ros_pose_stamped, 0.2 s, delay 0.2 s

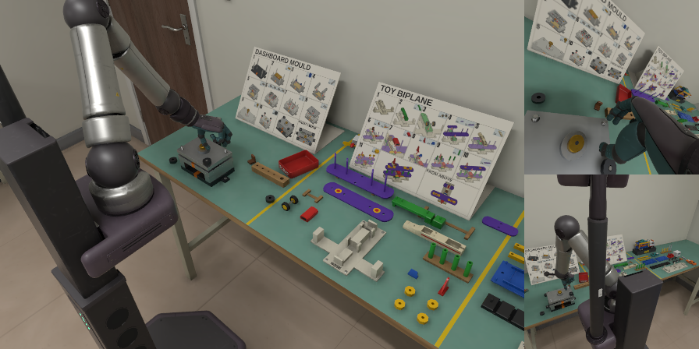R 464 152 130, 4 -2 -100, 89 -46 4, 41, tips 15 19 125, 23 75 126, 6 75 125, -10 40 66, -22 40 59. Base. Camera -232 -829 941, 52 58 -63, 69 -72 -8
pose: {position: {x: 0.4638, y: 0.1520, z: 0.1297}, orientation: {x: 0.854, y: 0.519, z: 0.011, w: 0.019}}
gripper: {position: 0.0413}
thumb: {thumb_x: 0.0151, thumb_y: 0.0190, thumb_z: 0.1248}
index: {index_x: 0.0234, index_y: 0.0754, index_z: 0.1257}
middle: {middle_x: 0.0062, middle_y: 0.0753, middle_z: 0.1253}
ring: {ring_x: -0.0098, ring_y: 0.0401, ring_z: 0.0660}
little: {little_x: -0.0215, little_y: 0.0396, little_z: 0.0590}
base: {forward: 0.0000, left: 0.0000, turn_left: 0.000}

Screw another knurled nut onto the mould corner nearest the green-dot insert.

pose: {position: {x: 0.5332, y: 0.2463, z: 0.1369}, orientation: {x: 0.767, y: 0.642, z: 0.014, w: 0.015}}
gripper: {position: 0.0418}
thumb: {thumb_x: 0.0152, thumb_y: 0.0187, thumb_z: 0.1248}
index: {index_x: 0.0232, index_y: 0.0757, index_z: 0.1256}
middle: {middle_x: 0.0061, middle_y: 0.0755, middle_z: 0.1252}
ring: {ring_x: -0.0098, ring_y: 0.0401, ring_z: 0.0664}
little: {little_x: -0.0213, little_y: 0.0395, little_z: 0.0583}
base: {forward: -0.0002, left: 0.0000, turn_left: 0.001}
